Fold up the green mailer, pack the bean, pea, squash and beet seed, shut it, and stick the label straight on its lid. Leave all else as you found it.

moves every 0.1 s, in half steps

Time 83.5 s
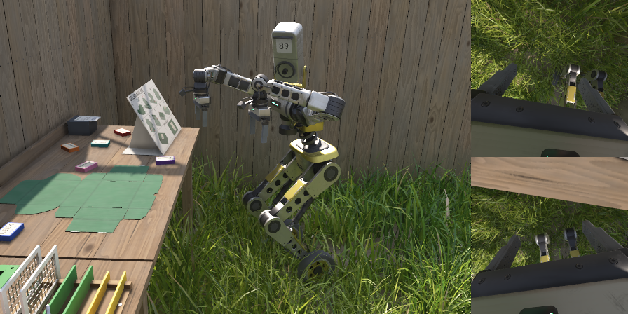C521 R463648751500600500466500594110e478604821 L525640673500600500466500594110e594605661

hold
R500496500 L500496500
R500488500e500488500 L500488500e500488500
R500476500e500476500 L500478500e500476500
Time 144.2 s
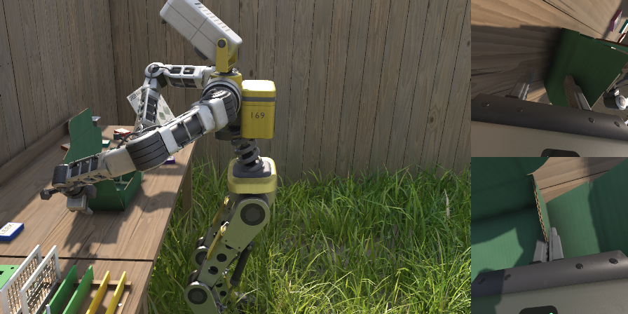C521 R388674643444583502504500600003e423584699 L389662567503570572499428570054e448595503

L505500550499506506500
L503498548499504504497
L502498546494502501500
L502498546488500500497
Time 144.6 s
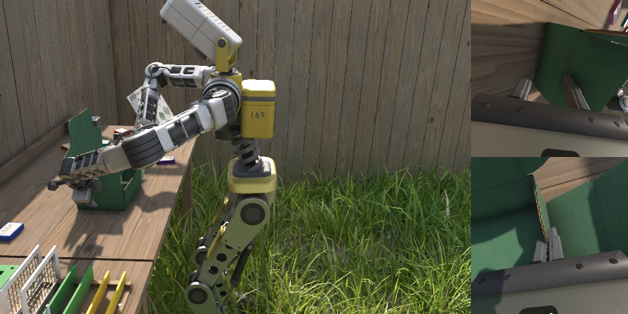C521 R388674643444583502504500600003e423584699 L390661578503571570503430571051e445594505

L502496544484500501500
L504496542478500500500
L504498544474502501500e459464532
L504502542472502501497
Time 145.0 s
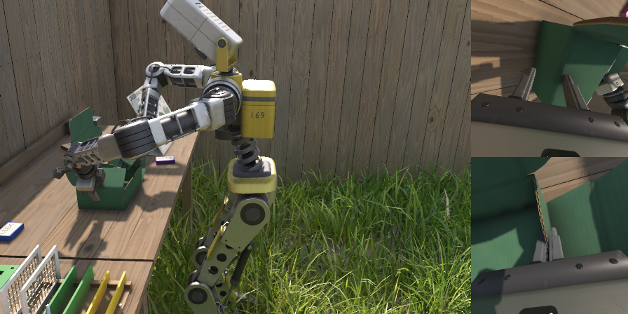C521 R388674645444583502504500600003e423584700 L390660585502582558504442581049e439588509

L504506532469500499500
L501514516472500503500
L495520505476500513500
L489526498477498520493
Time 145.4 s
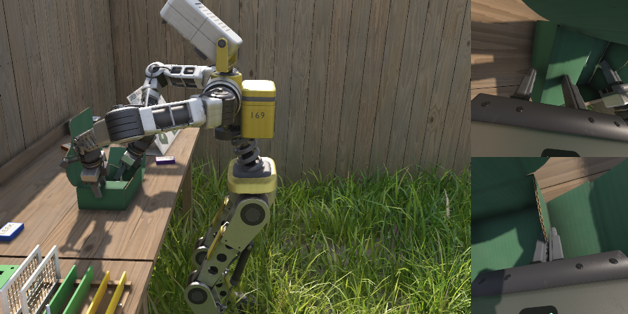C521 R388674644444583502504500600003e423584700 L390662590498591541506460591046e432582516

L485532497476496525500
L485534495472496527497
L485536495469494530500e477496531
L483536495469492530500e479516528
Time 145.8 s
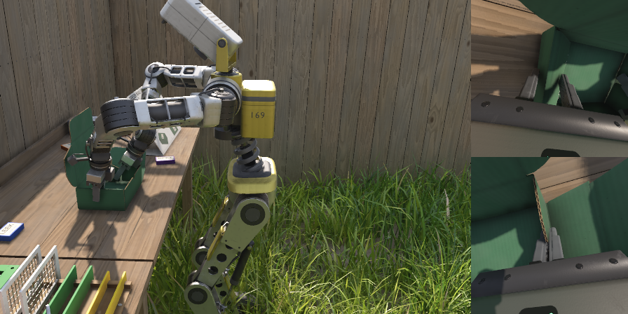C521 R388674644444583502504500600003e423584699 L388668589479595522510480597036e428579522

L483534495473490529500e477526533
L485528495476490527496e479520530
L487520494484492521500
L491510496488496514492
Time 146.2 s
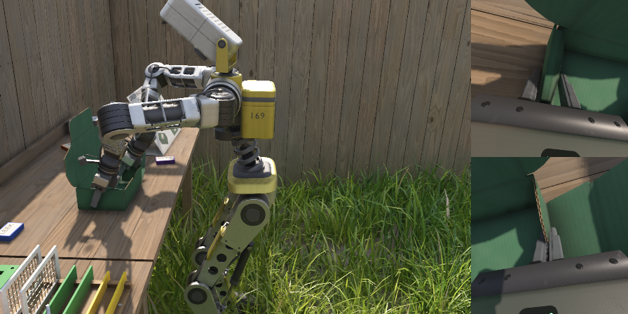C521 R388674644444583502504500600003e423584700 L385674589460591505506497600032e424584528

L495500493
L496496487496498501490
L495492483496498501490
L498492486496500501490
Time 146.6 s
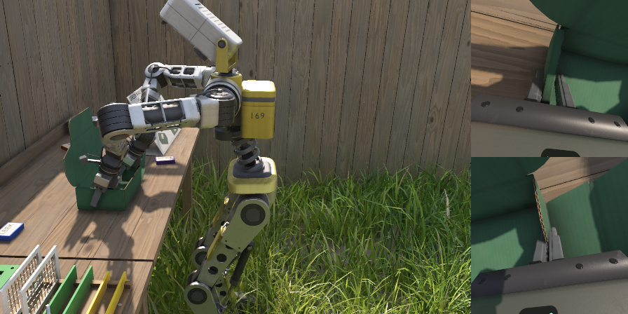C521 R388674643444583502504500600003e423585700 L385673588458591503505498600021e424584528

L496490489496500501490
L497492494498500500493
L497494496498500500494
L498496500500500500495
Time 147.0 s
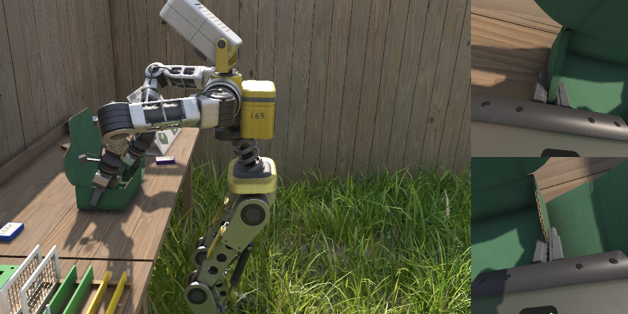C521 R388674643444583501504501600003e423585700 L384672586457590502504500600009e425583527

L498496500500500500495
L498496500502500500495
hold
hold
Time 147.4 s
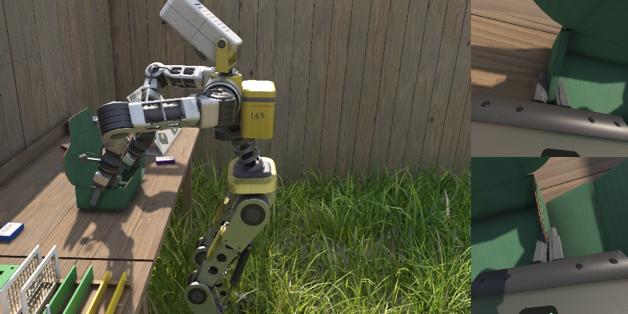C521 R388674643444583501504501600003e423585700 L384672586457590500504502600008e424583528

L498506500504500499508
L500514498
L500520498
L500522498
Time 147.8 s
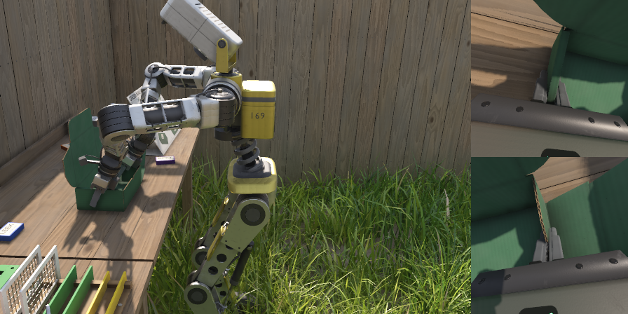C521 R388674643444583503504500600003e422585699 L384673586457590502505500600009e425584527

L500528498
L500534498500500500508
L502534498
L502532498
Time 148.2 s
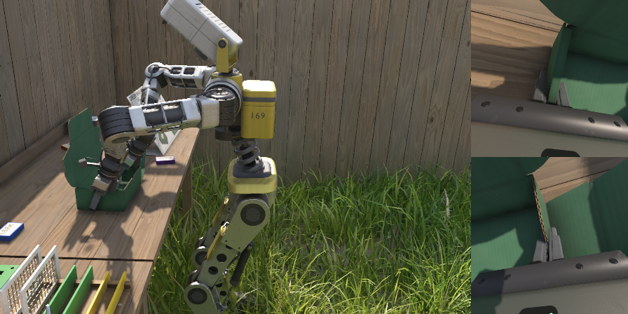C521 R388674643444583503505500600003e422585699 L384675586457590503505499600010e425586527

L502536498
L502538498
hold
hold
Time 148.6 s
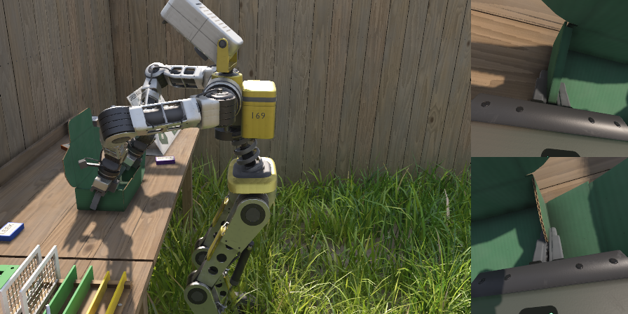C521 R388674643444583503505500600003e422585699 L384676586458591502505500600009e425586528

hold
hold
R500502502501498504528 L500518498498500502490e498504502
R500494502 L500502498e498494502
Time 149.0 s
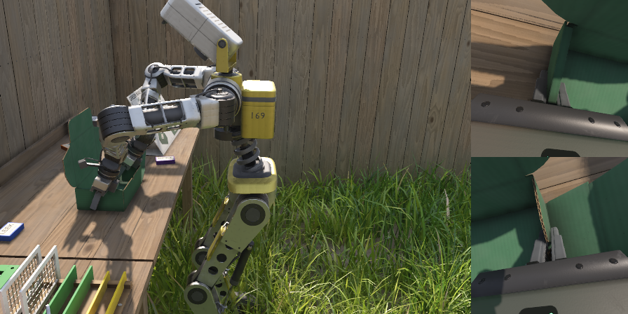C521 R388674643444583503504500600023e423585699 L384676586459591502505500600009e424586528

R509466503 L500498498
R516434501
R518412499498500498500 L501498496
R516410501494500491500 L501500492500500500500
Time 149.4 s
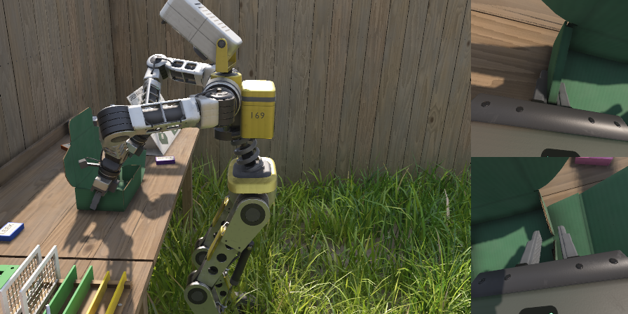C521 R392659644444583502504501600031e424576703 L384675585458591502505500600009e425585527

R513416518483500475500 L499500484
R510426533472498456500 L498500478e514510477
R503434540464498446500e569492601 L499500474e521514470
R499444541459498444497e561540591 L499500470
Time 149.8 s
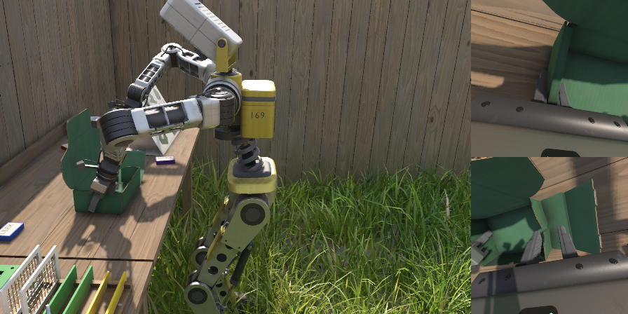C521 R393643651473595482507521598031e436567720 L384675580458591502505500600009e427587523

R501464549454502447500 L498500466
R502482555451506456500 L498500466
R502506555454512470500 L499500470
R501526553458516479497 L499500474
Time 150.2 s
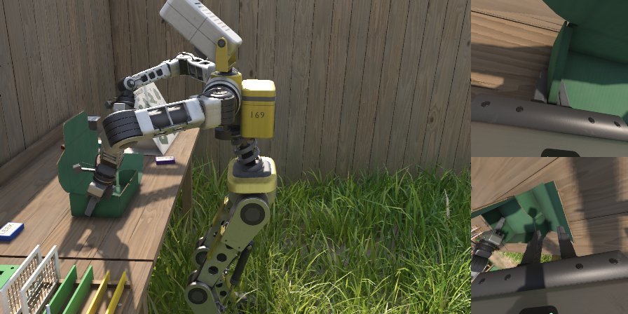C521 R393641662498587450522549584025e448578734 L384675573458591502505500600009e431586518

R501532551463518486500 L498500480
R500530547470516491500 L500502488
R499520531483510495500 L499510494
L500518498
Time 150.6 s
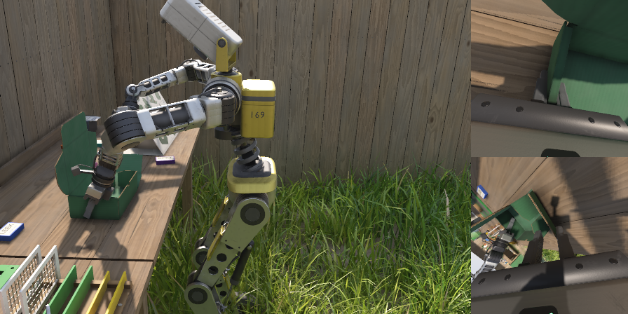C521 R393646670497576435533562571025e456585739 L383676571459591502505500600009e433586516

L500516498
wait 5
R498502498
hold
hold
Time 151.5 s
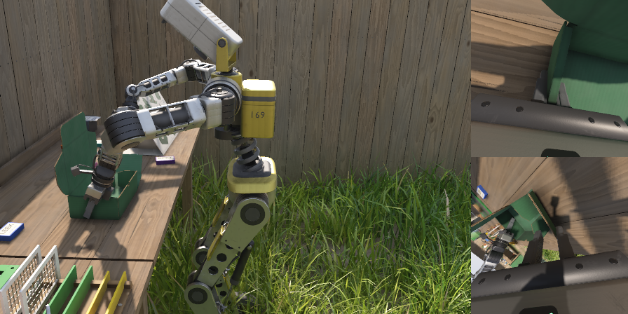C521 R393646670497577436533561572025e456586739 L383676571459591502505500600009e432586516

hold
R498538500494500501500
R498576498486500501500
R498586486486498502500
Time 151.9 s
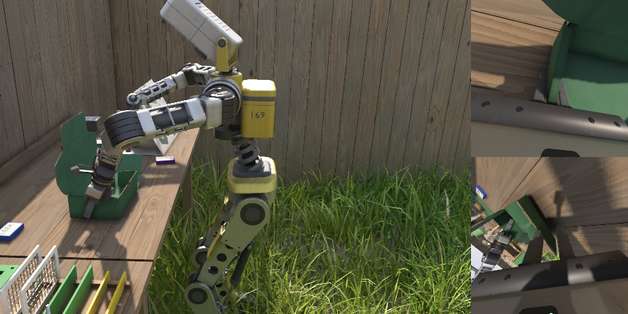C521 R393657670497572431533566568025e455590739 L383676571459591502505500600009e432586516

R497570470489494508518
R496534446494490511500e474518480
R495502428499486514513
R496490419501484518500
